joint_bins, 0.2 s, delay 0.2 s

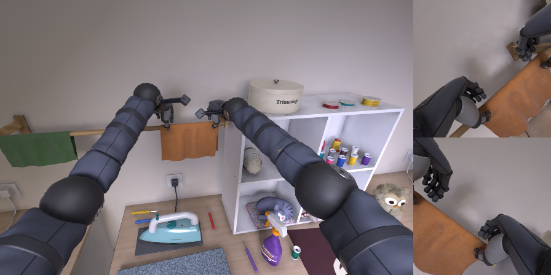R joints 90 -1 -67 27 50 -33 20, 866 -24 1282, 51 13 -85, 82 22 52, 28, tips 15 25 125, 21 68 126, 4 68 126, -13 69 122, -27 71 109. L joints 83 4 -31 38 20 -61 16, 840 144 1285, 32 -1 -95, -95 2 -32, 28, tips 15 -25 125, 21 -68 126, 4 -68 125, -12 -68 121, -27 -71 109. Torso joints 840. Base. Head 0 27. Camera 142 0 1581, 89 0 -46, 0 -100 0

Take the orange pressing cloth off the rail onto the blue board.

128 128 128 127 129 128 127 74 128 128 128 128 128 128 128 128 128 128 128 128 128 128 128 128 128 128 127 128 129 128 73 128 128 128 128 128 128 128 128 128 128 128 128 128 128 128 128 128 128 128 128 128
